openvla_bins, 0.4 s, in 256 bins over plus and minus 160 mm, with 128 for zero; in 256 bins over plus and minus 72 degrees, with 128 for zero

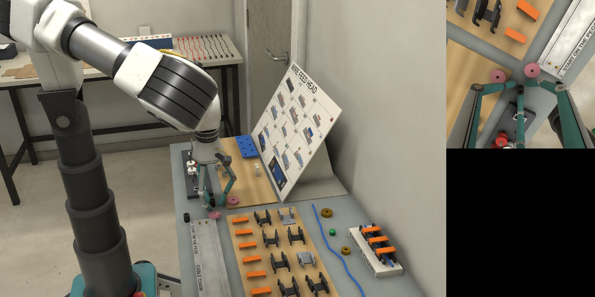R -28 150 1179, 6 87 48, -99 11 -7, 27, tips 0 -20 200, 17 10 200, -17 10 200. Camera 715, -5 -87 -49

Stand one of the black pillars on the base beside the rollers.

126 108 118 128 128 128 39 128 128 128 128 128 128 128 128 128
